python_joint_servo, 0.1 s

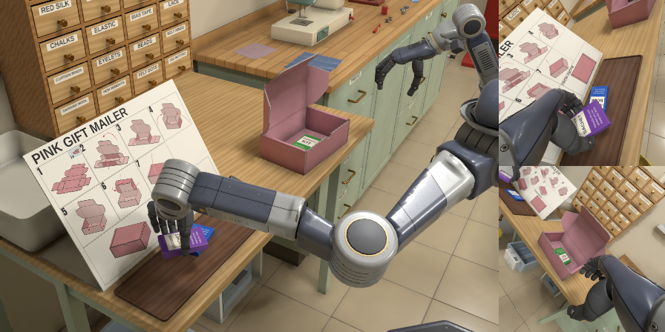R joints 72 53 -45 133 69 -100 11, 383 -235 987, 16 6 -99, 91 37 17, 66, tips 15 6 125, 21 87 126, 4 87 125, -12 88 122, -27 90 109. L joints 64 77 -70 51 98 -76 -58, 563 461 878, 0 0 -100, -77 64 0, 52, tips 16 -12 124, 21 -80 125, 4 -80 125, -13 -79 121, -28 -76 109. Torso joints 497. Base. Camera 25 1050 1554, 45 -71 -54, -84 -54 0
right.servo_j([1.249, 0.917, -0.785, 2.322, 1.201, -1.747, 0.198])
right.gripper.move(0.066)
right.move_thumb(0.015, 0.006, 0.125)
right.move_index(0.021, 0.087, 0.126)
right.move_middle(0.004, 0.087, 0.125)
right.move_ring(-0.012, 0.088, 0.122)
right.move_little(-0.027, 0.090, 0.109)
left.servo_j([1.109, 1.344, -1.220, 0.891, 1.710, -1.327, -1.012])
left.gripper.move(0.052)
left.move_thumb(0.016, -0.012, 0.124)
left.move_index(0.021, -0.080, 0.125)
left.move_middle(0.004, -0.080, 0.125)
left.move_ring(-0.013, -0.079, 0.121)
left.move_little(-0.028, -0.076, 0.109)
torso.move(0.497)
base.move(0.000, 0.000, 0.000)

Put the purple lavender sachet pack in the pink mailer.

right.servo_j([1.252, 0.909, -0.791, 2.323, 1.194, -1.744, 0.193])
right.move_ring(-0.013, 0.088, 0.122)
left.servo_j([1.165, 1.318, -1.272, 1.160, 1.630, -1.234, -0.726])
left.gripper.move(0.038)
left.move_thumb(0.016, -0.030, 0.122)
left.move_index(0.021, -0.070, 0.124)
left.move_middle(0.004, -0.073, 0.124)
left.move_ring(-0.013, -0.077, 0.121)
torso.move(0.498)
